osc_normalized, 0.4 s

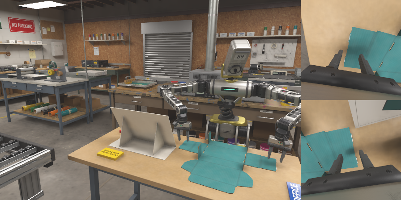R 427 -248 41, 1 11 -99, -8 -99 -11, 50. L 472 294 41, -1 -11 -99, -8 -99 11, 50. Base. Camera 1745 100 638, -89 -40 -23, -41 91 0

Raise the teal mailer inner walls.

[0.001, -0.014, -0.146, 0.001, 0.005, 0.000, 0.09, 0.003, 0.015, -0.147, 0.000, 0.000, 0.000, 0.09, 0.000, 0.000, 0.000]
